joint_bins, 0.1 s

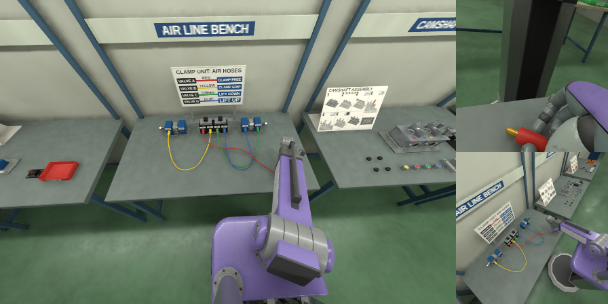R joints 21 68 90 -11 -111 -156, 394 -209 1, -26 -36 -90, -80 60 0, 0, tips 18 33 105, 19 58 103, 6 35 84, -9 31 76, -18 32 68. Torso joints 707. Base. Camera 27 167 855, 57 -3 -82, -5 -100 0

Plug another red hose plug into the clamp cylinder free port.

128 134 120 132 129 133 1 128 128 128 128 128 128 128 127 126 128 128 127 129 128 126 128 128 128 128
